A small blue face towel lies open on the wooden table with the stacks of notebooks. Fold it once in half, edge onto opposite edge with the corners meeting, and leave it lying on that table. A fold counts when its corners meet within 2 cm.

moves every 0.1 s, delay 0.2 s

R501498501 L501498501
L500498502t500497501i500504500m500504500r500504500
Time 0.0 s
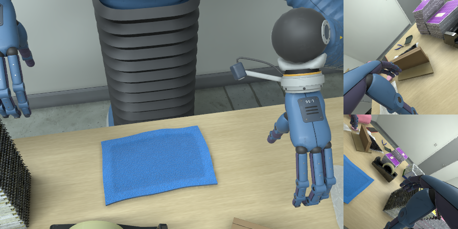C546 R431605372500600500516500401116t515473639i523611642m506611642r489611637e322612419 L549631344500600500483500599116t515527639i523389642m506389642r490388637e624635444

Lt500494502i500507500m500507500r500507500
L499499502t500491502i500510500m500510500r500510500
Lt500490501i500510500m500510500r500510500
Lt499492503i500510500m500510500r500510500
Lt499492501i500510500m500510500r500510500
Lt500490500i500510500m500511500r500510500
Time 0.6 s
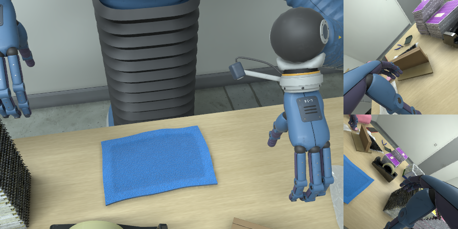C546 R431605372500600500516500401116t515473639i523611642m506611642r489611637e322612419 L549631344500600500484500599098t515515641i523402642m506402642r490401637e624635444

Lt500495498i500510500m500511500r500511500
L501498501t500496499i500510500m500511500r500511500
L501497502t500495500i500511500m500510500r500510500
Lt500492498i500511500m500510500r500510500
L501497502t500492500i500511500m500510500r500510500
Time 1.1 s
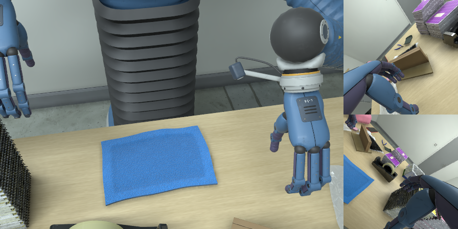C546 R431605372500600500516500401116t515473639i523611642m506611642r489611637e322612419 L549631344500600500484500599075t514508644i523417642m506418642r490417637e624635444

Lt500493501i500505500m500505500r500506500
Lt500492501i500505500m500505500r500505500
Lt500490501i500504500m500504500r500504500
Lt500490501i500503500
Lt500499500m500501500
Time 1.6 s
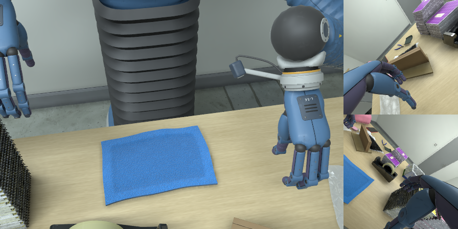C546 R431605372500600500516500401116t515473639i523611642m506611642r489611637e322612419 L549631345500600500484500599050t515496643i523431642m506431642r490430637e624635444

L497498502500503500500t500492501i500505499m500503499
L490498505501510499500t500498500i500501500m500501500e503494499
L481497509501518498500t500496500i500499500e507485498
L474496514502526497500t500494501i500502500m500501500e510479497
L468497520502532497500t500498500i500499500m500499500e512475498
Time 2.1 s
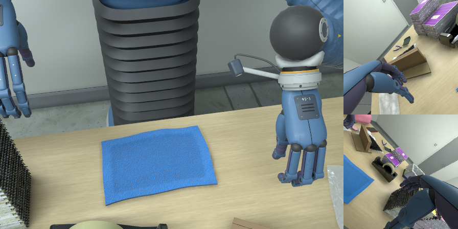C546 R431605372500600500516500401116t515473639i523611642m506611642r489611637e322612419 L546631346501600501493499600034t515485644i523436642m506435642r490433637e626631444

L464498526502537497500e514470499
L463498531502540499500e515466500
L465499535503540501500i500499500e515466502
L470500536502537502500e515467504
L475499535501533504500e514469505
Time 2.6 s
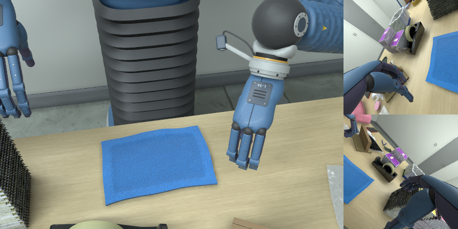C546 R431605372500600500516500401116t515473639i523611642m506611642r489611637e322612419 L530630356508600501547495588033t515483644i523435642m506434642r490433637e631619443

L480500533501528505500e513474506
L484499528501522506500e510479506
L489498521501516505500e508483505
L494498513501510504500e504490503
L498499507
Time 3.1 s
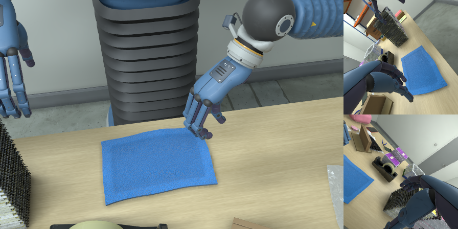C546 R431605372500600500516500401116t515473639i523611642m506611642r489611637e322612419 L517631373504600499587497549034t515483644i523434642m506434642r490433637e638603445

hold
hold
hold
L501500501500501500500
L501507500500504500500
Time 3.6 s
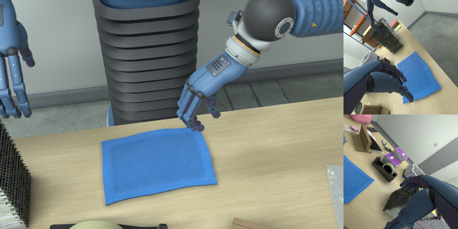C546 R431605372500600500516500401116t515473639i523611642m506611642r489611637e322612419 L515631377500600500591500541034t515483644i523434642m506434642r490433637e640600446

L501516499500507500500
L501527499500510501500
L501535499500512501500
L501538499500511500500
L501534500499508500500
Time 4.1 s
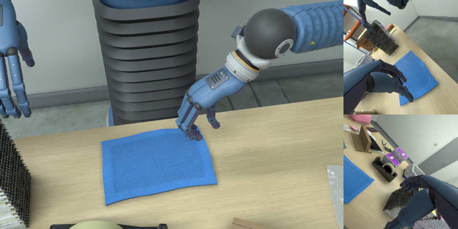C546 R431605372500600500516500401116t515473639i523611642m506611642r489611637e322612419 L515642376500600500596500528034t515483644i523434642m506434642r490433637e639606447

L500526501499504500500
L501517501
L501508501
L500503501
L500501501
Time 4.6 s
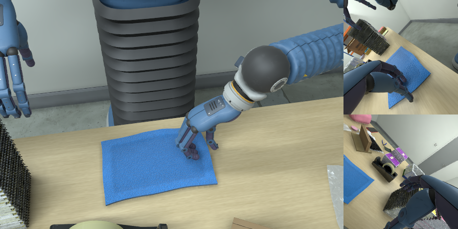C546 R431605372500600500516500401116t515473639i523611642m506611642r489611637e322612419 L516655375500600500598500521034t515483644i523434642m506434642r490433637e638613448

L500501501
L501501501
L500501501
L500501501
L501501501
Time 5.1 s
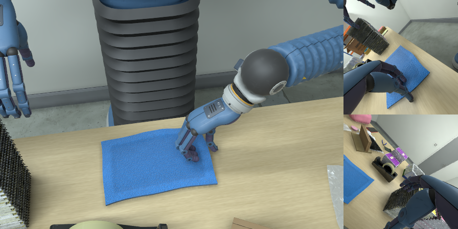C546 R431605372500600500516500401116t515473639i523611642m506611642r489611637e322612419 L516656375500600500598500521034t515483644i523434642m506434642r490433637e638614448

hold
Li500499501
hold
Lm500499501
Lt500498500i500502500m500502500r500502500
Lt500495500i500505500m500504500r500505500
Lt500495500m500505500r500505500
Lt500495500i500504500m500504500r500505500
Lt500495500i500504501m500504501r500505500
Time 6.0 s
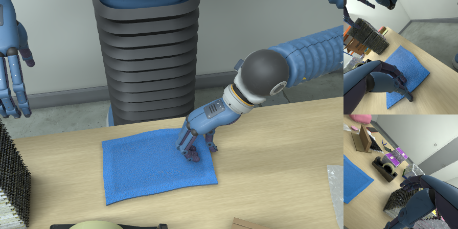C546 R431605372500600500516500401116t515473639i523611642m506611642r489611637e322612419 L516656375499600500598501521029t515481644i523437642m506436642r490436637e638614449

Lt500495500i500504501m500504501r500505500
L500501501t500495499i500504500m500504500r500505500
Lt500495500i500505500m500505500r500505500
L501501501t500495499i500505500m500505500r500505500
Lt500495499m500504500r500505500
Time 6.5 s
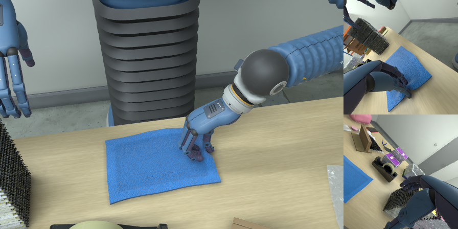C546 R431605372500600500516500401116t515473639i523611642m506611642r489611637e322612419 L515656375500600500598501521014t515473644i523444642m506443642r490444637e638614449

Lt500495499i500504500m500504500r500505500
Lt500495499i500504500m500504500r500505500
Lt499500500i500499500m500505500r500505500
Lt500498500i500501500m500501500r500502500
Lt500492500i499504499m500501499
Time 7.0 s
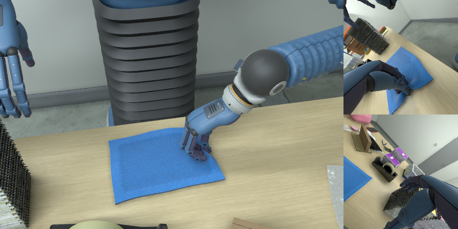C546 R431605372500600500516500401116t515473639i523611642m506611642r489611637e322612419 L515656375500600500598501521003t515468644i523450642m506449642r490453638e638614449

Lt501486499i499506498m500502498
Lt501484498i499507497m500503498
hold
Lt501485499
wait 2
L499492501500499500500
L496483500501498499500
L489471499501498498500
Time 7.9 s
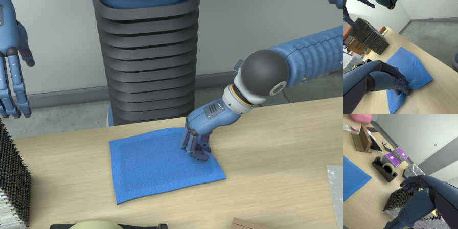C546 R431605372500600500516500401116t515473639i523611642m506611642r489611637e322612419 L516656375500600500598500521002t515467644i523450642m506449642r490454638e638614449

L483463497501499496500
L475461495501500492500
L466465493502500489500e464472453
R500499501 L459473492503500487500e454471448
L455482491504500487500e448475449
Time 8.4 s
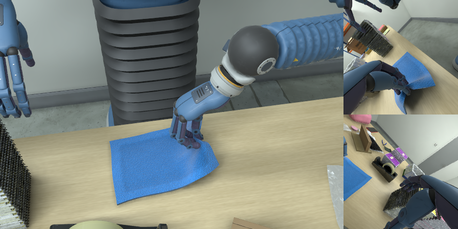C546 R431605372500600500516500401116t515473639i523611642m506611642r489611637e322612419 L509642374506600502597494523002t515467644i523450642m506448642r490454638e631607438

L453494491503500487500
L453504490503500487500
L455514491503500487500
L458522492502500487500
L465528493502500488500e449500476
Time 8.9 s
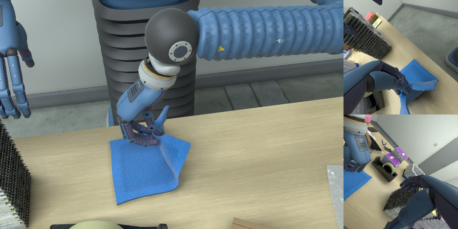C546 R431605372500600500516500401116t515473639i523611642m506611642r489611637e322612419 L486636369530595508593469522002t515467644i523450642m506449642r490454638e604595414

L472530495502501490500e454503481
L481525497501501494500
L489518499500500497500
L497508500
hold
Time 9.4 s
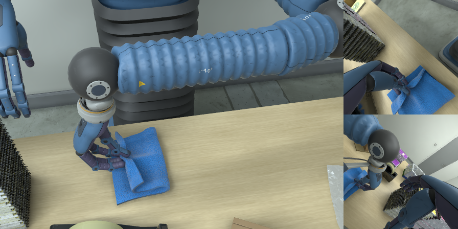C546 R431605372500600500516500401116t515473639i523611642m506611642r489611637e323612419 L469651366549587512584450519002t515466644i523450642m506449642r490454638e578595402

hold
hold
Lt501489499i499504498m500502499r500498500
L500497500t500503501i500494500m500493500r500490501
Lt500518500i500482500m500485500r500477501
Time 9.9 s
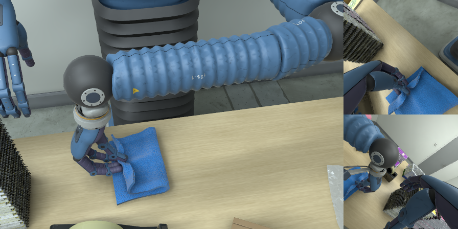C546 R431605372500600500516500401116t515473639i523611642m506611642r489611637e322612419 L468652366549586512584450520002t515466644i523450642m506449642r490454638e578596402

L501497501t500523500i500480500m500482500r500481500
L501497502t500518499r500490499
L500496501r500493499
L495494499
L489491498
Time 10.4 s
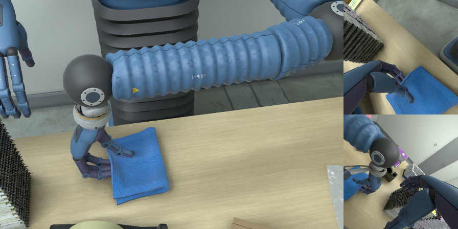C546 R431605372500600500516500401116t515473639i523611642m506611642r489611637e323612419 L468652366549586512584450520042t515487644i523429642m506430642r490432638e578596402

L483483497t500501500
L482474496500500501500
L491463499499500504500e494485497
L504457502498500507500
L515458504497500509500
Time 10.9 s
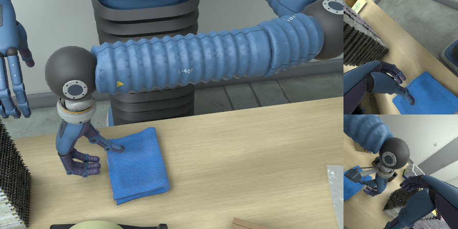C546 R431605372500600500516500401116t515473639i523611642m506611642r489611637e323612419 L462645364549587512584450520046t515489644i523428642m506428642r490427637e572593399

L518465505497500510500
R501498501 L516474505498500508500
L510483504499500506500
L505491502
hold
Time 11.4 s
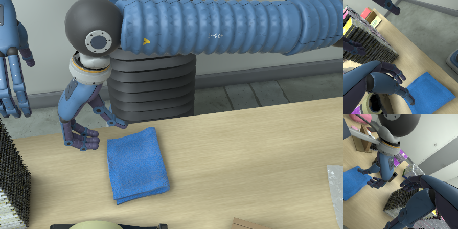C546 R431605372500600500516500401116t515473639i523611642m506611642r489611637e322612419 L467626365534594508591465521046t515489644i523428642m506428642r490427637e585588403

hold
hold
hold
hold
hold
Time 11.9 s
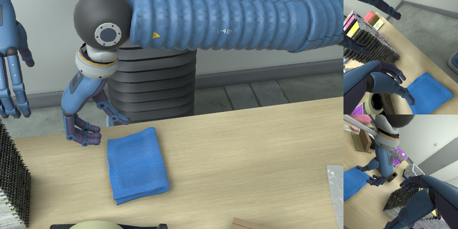C546 R431605372500600500516500401116t515473639i523611642m506611642r489611637e322612419 L467625365533594508592466521046t515489644i523428642m506428642r490427637e585588404

hold
hold
hold
hold
hold
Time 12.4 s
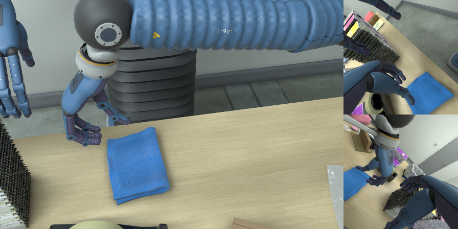C546 R431605372500600500516500401116t515473639i523611642m506611642r489611637e323612419 L467625365533594508592466521046t515489644i523428642m506428642r490427637e585588404

done
